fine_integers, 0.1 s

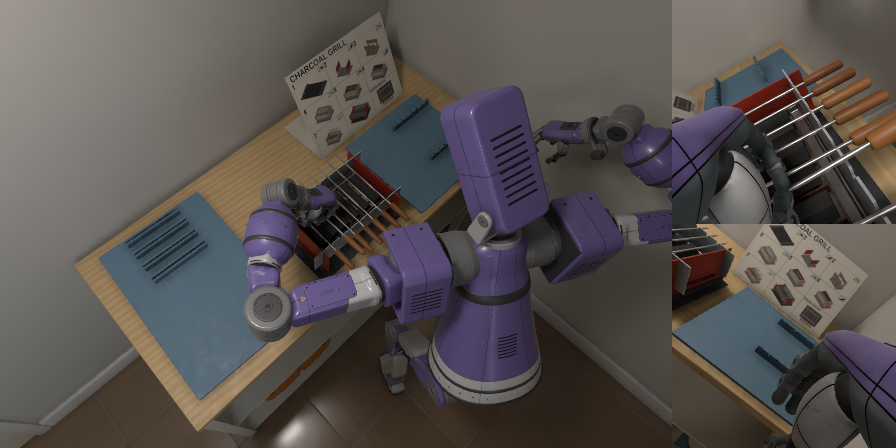R 321 -287 252, 0 0 -100, 82 57 0, 28, tips 15 25 124, 23 69 125, 6 68 125, -10 40 66. L 324 318 145, -13 -7 -99, -49 87 0, 0, tips 18 -38 106, 20 -51 108, 7 -45 62, -10 -43 56. Base. Camera -234 443 1222, 44 -12 -89, -24 -97 1
32080,-28687,25187,-14478,-27840,46,2791,1473,2543,12434,2350,6859,12502,622,6809,12501,-985,4013,6563,32362,31803,14533,7546,-28986,492,0,1803,-3799,10585,2004,-5148,10780,658,-4514,6231,-983,-4342,5606,0,0,0

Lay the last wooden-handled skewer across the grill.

32073,-28696,25227,-14483,-27844,38,2801,1484,2521,12436,2348,6865,12500,619,6847,12507,-983,4012,6573,32468,31868,13392,7848,-29603,229,7,1983,-4810,9985,2110,-4086,10054,660,-4521,6230,-981,-4303,5605,1,-7,-1
